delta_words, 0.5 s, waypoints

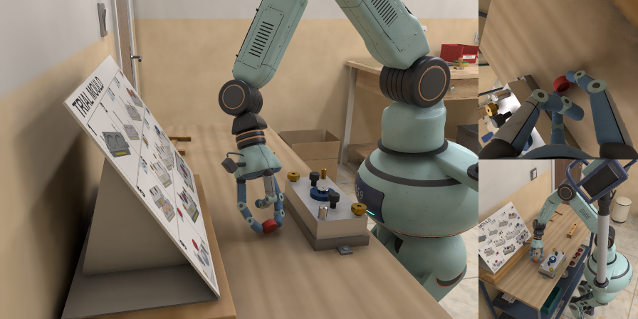R 62 392 687, 23 85 -48, -38 53 76, 35, tips 0 29 102, 22 11 151, -21 10 150. Base. Camera 428, 0 36 93, 100 0 0

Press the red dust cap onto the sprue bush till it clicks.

R left 3 down 1 away 4 tipnear 19 tipright 9 close 15t500500500i494499499m505499499 B500500500
